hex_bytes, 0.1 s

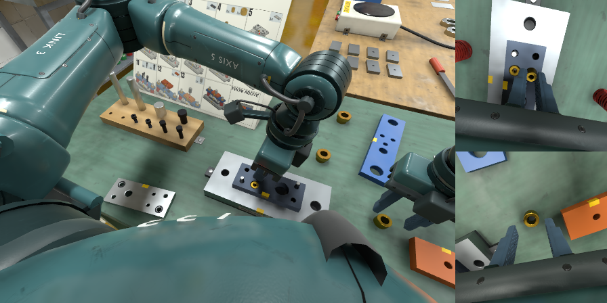R 300 360 139, 0 100 1, 79 0 -61, 41. L 67 345 222, -16 98 9, 45 -1 90, 14. Base. Head 24 52. Camera 409, 0 79 61, 100 0 0

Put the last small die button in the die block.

8008008008008008009FF7F77F580D800800800FFF800800800800800
